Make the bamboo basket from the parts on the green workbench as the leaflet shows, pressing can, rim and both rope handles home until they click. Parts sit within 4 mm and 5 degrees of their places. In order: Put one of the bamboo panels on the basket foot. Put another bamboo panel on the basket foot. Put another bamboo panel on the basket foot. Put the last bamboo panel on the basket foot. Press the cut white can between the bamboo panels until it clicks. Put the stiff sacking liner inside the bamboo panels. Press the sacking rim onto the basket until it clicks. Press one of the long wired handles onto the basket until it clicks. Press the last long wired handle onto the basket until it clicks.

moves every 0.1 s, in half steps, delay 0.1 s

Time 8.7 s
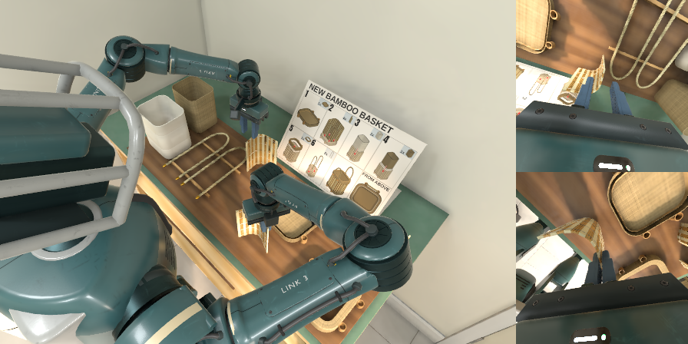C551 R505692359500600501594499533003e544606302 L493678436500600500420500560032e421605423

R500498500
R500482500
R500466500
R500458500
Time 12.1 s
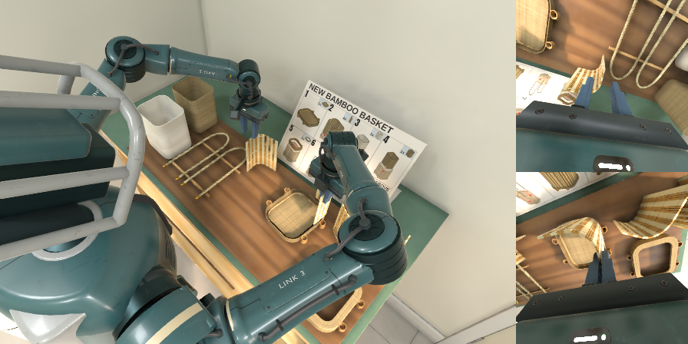C551 R546683377500600501565500424003e542607304 L493678436500600500420500560032e421605423

R497516500
R500522500
R500528500
R500524500
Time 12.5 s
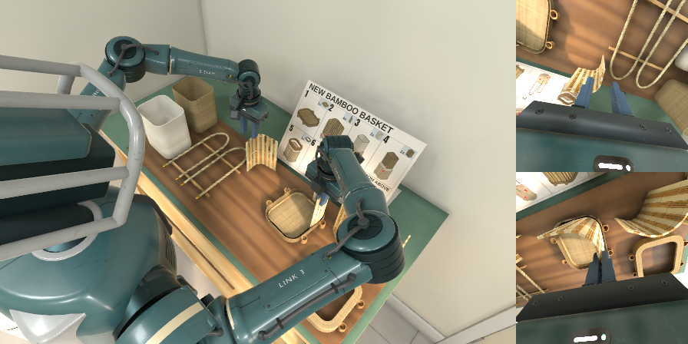C551 R544688377500600500565500424003e543609306 L493678436500600500420500560032e421605423

R500516500
R500508500
hold
hold
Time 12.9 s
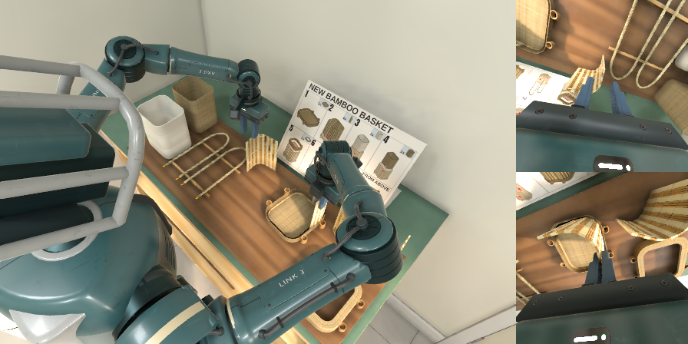C551 R544690377500600501565500424003e543610306 L493678436500600500420500560032e421605423

R500504500500500500512
hold
hold
hold
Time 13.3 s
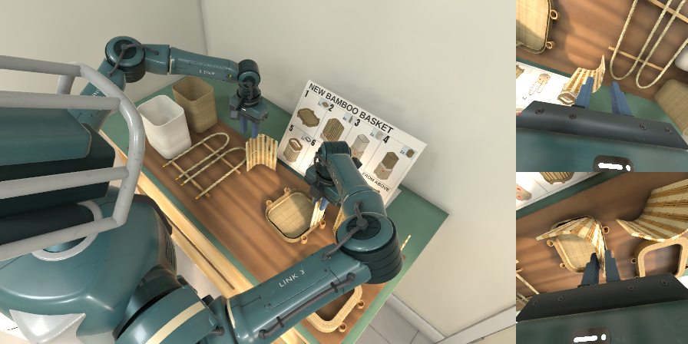C551 R544691377500600501565500424015e543610306 L493678436500600500420500560032e421605423

R500496500 L500502500
R500488500 L497512497
R500476500 L495528494
R501458499500502500500 L492548494501500501500
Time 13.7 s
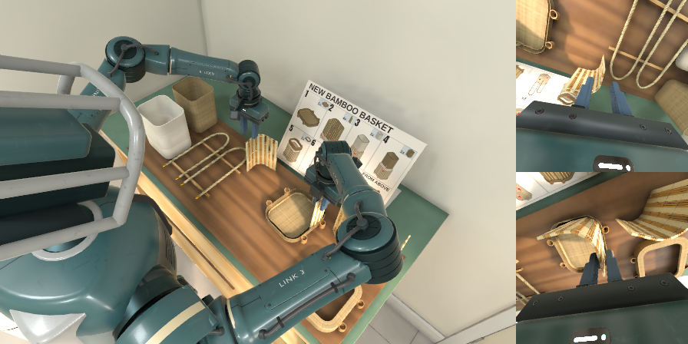C551 R544689377500600501565500424015e543609305 L492679436500600500420500561032e421606423

R506444495500508500516 L492562494
R519446479499524501500 L496552496
R532460464499542501500 L499532499500500500469
R547480450499560499500 L501512499
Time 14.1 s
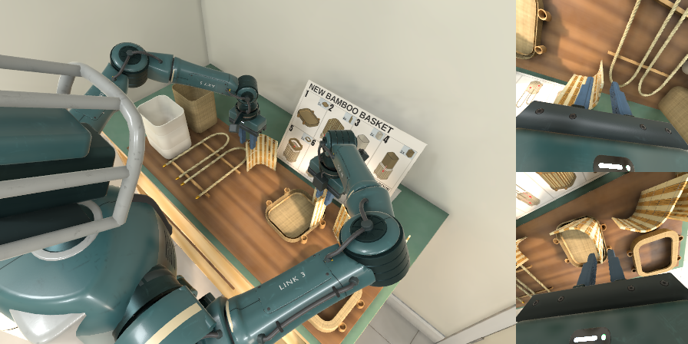C551 R547679374500600500555500416030e544604300 L491690435499600500420499561032e422610424

R554494441499570499500 L500504500
R559500437499576501500 L500500500
R559502437499578501500
R560502438499576499500e514506445
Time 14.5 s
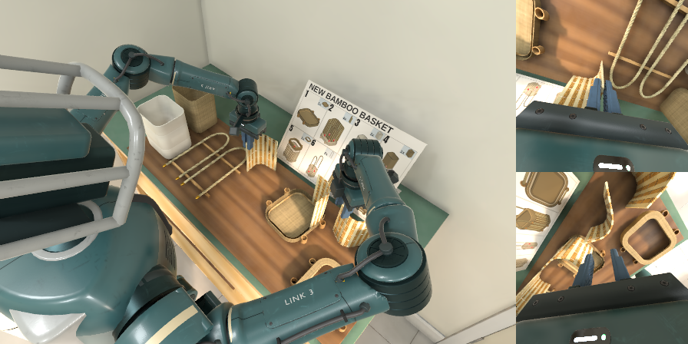C551 R559677362500600500506500400031e547602289 L491691435499600501420499561004e422611424

R560500438499576499500e516516444 L500498500
R556500439499574501500e514522445 L500482500
R553502442499568501500e508512456 L500466500
R539502457499552499500 L501458501
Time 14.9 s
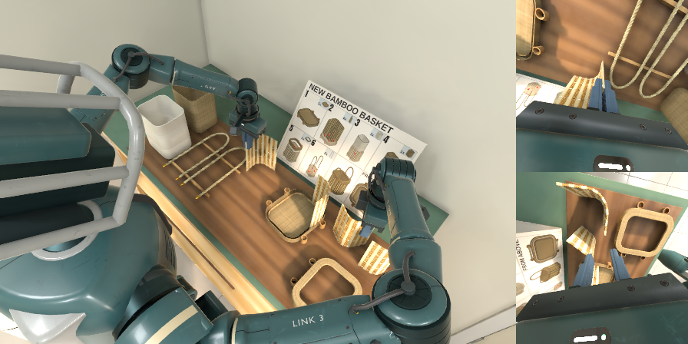C551 R569677350500600500458500409031e549605280 L491690435499600501420499561003e422610424

R525500474499534499500 L500460500
R512500489500516500500 L500474500
R504500496
hold
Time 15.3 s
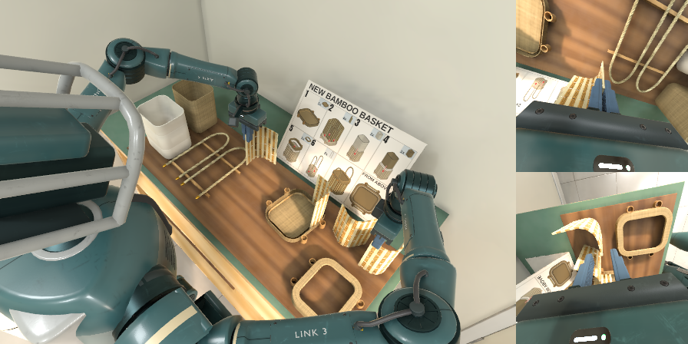C551 R576678343500600500434500425031e550605275 L491682435499600501420499560003e421606423

hold
hold
hold
L503500486501492499500
L510500466501478499500
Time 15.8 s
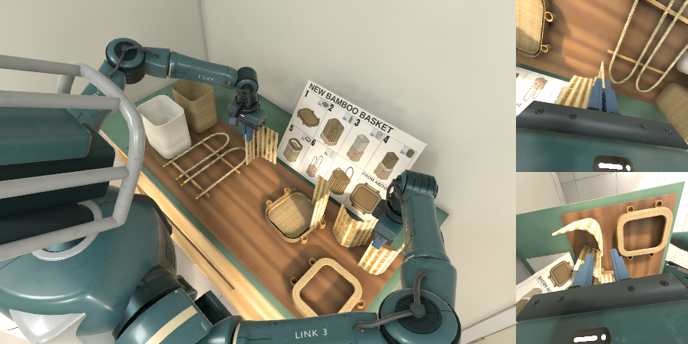C551 R576678343500600500434500424031e550605275 L491682435499600501420499560003e421606423

L516498438500460500500
L524498414499444499500
L527496400499434499500e536468474
L527496395500430500500
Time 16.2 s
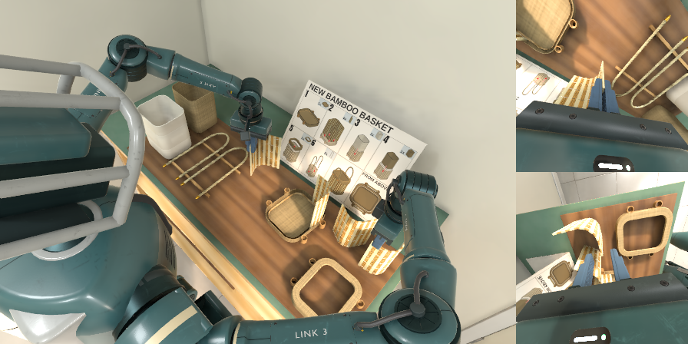C551 R576678343500600500435500424031e550605275 L496682418500600501403500525003e426601420

L529498393500428500500
L529498393500428500500
L527498395499428499500
L526498396499428499500
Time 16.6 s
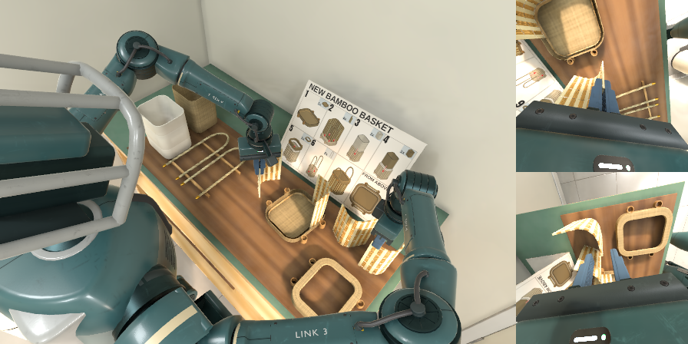C551 R576678343500600500435500424031e550605275 L502682398500600501402500479003e434596413

L525498407501436499500
L522498421500448500500
L513498449500466500500
L506498475499480499500
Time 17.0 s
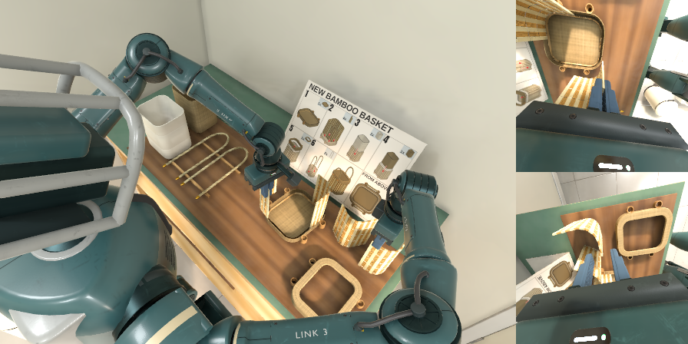C551 R576678343500600500435500424031e550605275 L507681378500600502421501439003e445591401

L503500492
L501500499500498500500
L500500500
hold
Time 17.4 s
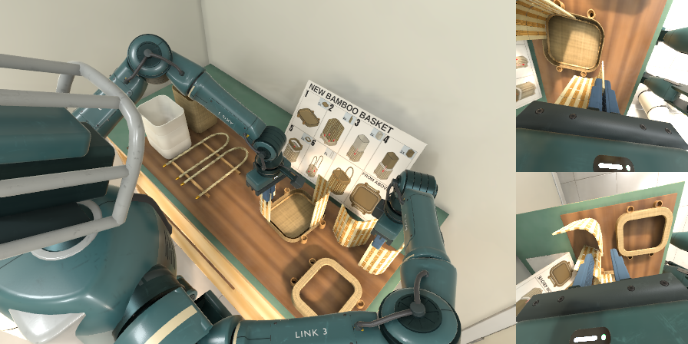C551 R576678343500600500435500424031e550605275 L507681377501600501423501436003e445591400

hold
L513502499
L524506496
L527512494
L521518494499500499500
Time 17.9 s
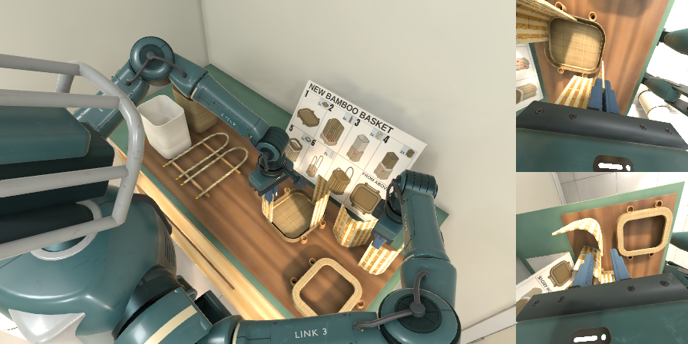C551 R576678343500600500434500424031e550605275 L511682377501600501423501436003e448594399

L511516498
L504516502
L501520501
L500528500
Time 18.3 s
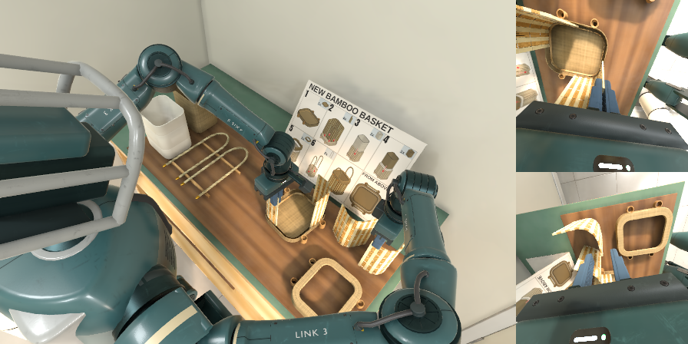C551 R576678343500600500435500424031e550605275 L513686376501600501423501436003e450596399

L500524500
L500516500
L500508500
hold
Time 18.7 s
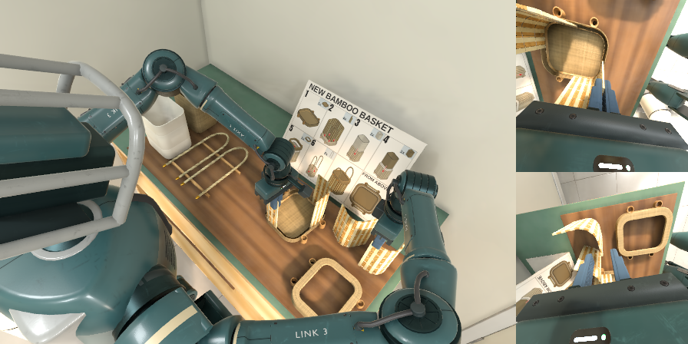C551 R576678343500600500435500424031e550605275 L513690376501600501423501436003e451598398

hold
L500502500499500501512
hold
hold
